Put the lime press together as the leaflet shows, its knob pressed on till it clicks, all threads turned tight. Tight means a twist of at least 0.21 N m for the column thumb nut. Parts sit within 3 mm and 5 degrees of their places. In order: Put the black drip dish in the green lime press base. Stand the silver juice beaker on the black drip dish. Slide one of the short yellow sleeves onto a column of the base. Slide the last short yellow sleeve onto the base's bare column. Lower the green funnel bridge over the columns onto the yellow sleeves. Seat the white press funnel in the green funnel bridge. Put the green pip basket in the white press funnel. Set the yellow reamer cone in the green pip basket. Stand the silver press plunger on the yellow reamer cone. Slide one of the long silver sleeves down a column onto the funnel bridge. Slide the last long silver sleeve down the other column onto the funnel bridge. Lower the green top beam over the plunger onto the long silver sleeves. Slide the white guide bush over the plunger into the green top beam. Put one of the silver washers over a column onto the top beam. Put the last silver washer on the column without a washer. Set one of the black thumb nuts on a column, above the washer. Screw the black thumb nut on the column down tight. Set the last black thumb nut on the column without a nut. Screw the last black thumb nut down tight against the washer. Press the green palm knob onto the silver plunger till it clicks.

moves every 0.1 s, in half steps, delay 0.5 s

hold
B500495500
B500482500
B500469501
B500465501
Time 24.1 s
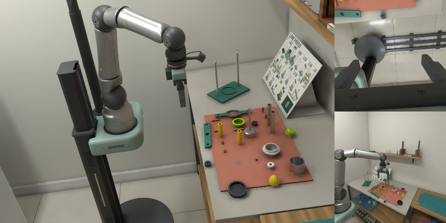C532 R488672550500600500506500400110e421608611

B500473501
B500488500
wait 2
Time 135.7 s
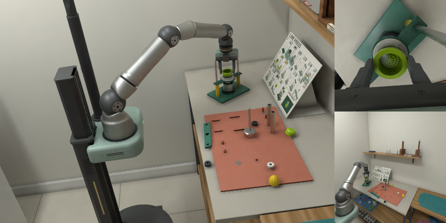C532 R548734704500600501598500480058e479651649

R500510500
R500510500
R500510500
hold
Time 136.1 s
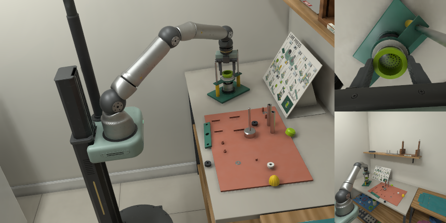C532 R548736704500600501598500480058e479652650

hold
R500502500500498502513
hold
R500502500500500500500
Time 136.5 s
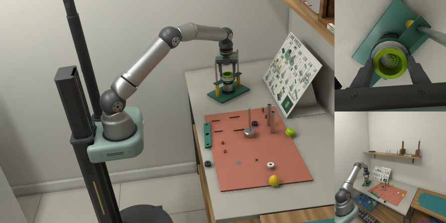C532 R548738704500600501598500480058e479652650

hold
R500494500
R502468500
R502436498
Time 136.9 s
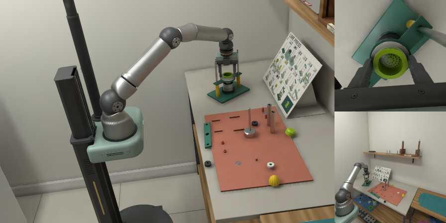C532 R548739704499600501598501481071e480653650

R507408487
R516392477
R529402458
R540426439
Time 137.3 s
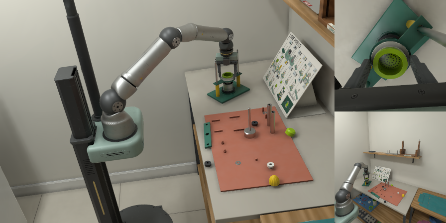C532 R548738703500600500598501480071e480653650

R550456416
R555478396
R546494383
R532502376
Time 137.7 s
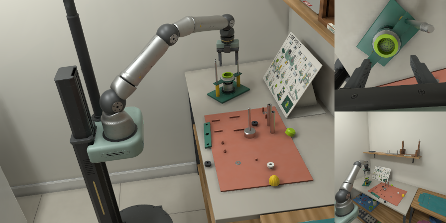C532 R550717700500600501598500480071e478648647

R517508371500502500500
R509512369
R501514370
R495514370e480468447
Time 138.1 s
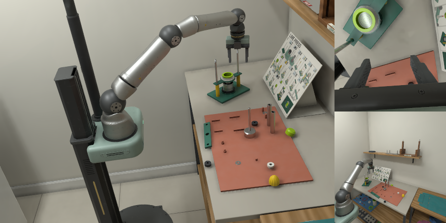C532 R561709680500600501598501480071e481647639

R491516372498500500500e481472451
R489516372
R491520370
R495524370
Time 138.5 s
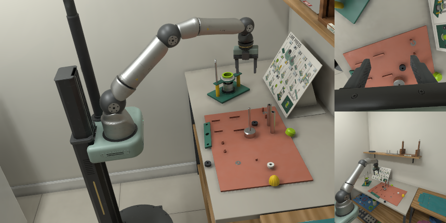C532 R564711651500600501598501479071e480640624

R497526372
R499528372500502500500
R501530374
R503534373
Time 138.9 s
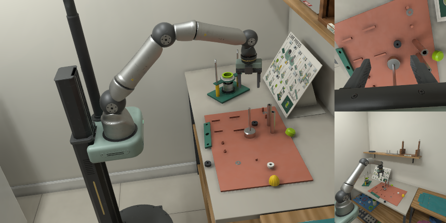C532 R563714623500600500598500480071e476634612

R506536375
R506536375
R508538375
R510538375
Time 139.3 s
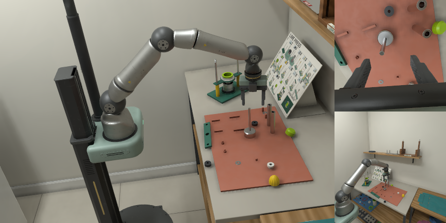C532 R562720595500600501598500479071e476633600

R512540375
R512542377
R512542381
R512540389498502500500
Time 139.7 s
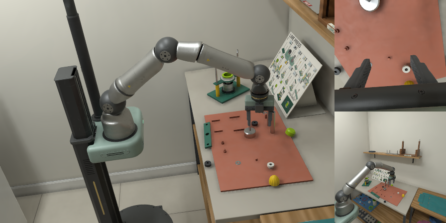C532 R563728567499600501598501479071e479639587

R510532411
R508524437
R504512468
hold
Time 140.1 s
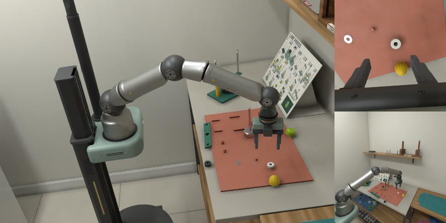C532 R565737540499600501598501479071e484653573

hold
R502528500500500498493
R502558498
R502568498
